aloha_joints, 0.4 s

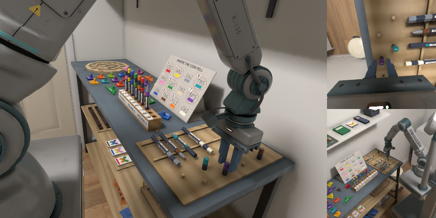R joints -19 35 -15 114 16 33 -17, 521 55 46, 0 0 -100, -18 98 0, 26. Torso joints 518. Base. Camera 202 -280 391, 33 84 -43, 94 -33 7
[-0.326, 0.603, -0.260, 1.984, 0.274, 0.583, -0.304, 0.24, 0.518, 0.000, 0.000, 0.000]

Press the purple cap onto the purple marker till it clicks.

[-0.319, 0.624, -0.249, 1.986, 0.282, 0.558, -0.310, 0.24, 0.518, 0.000, 0.000, 0.000]
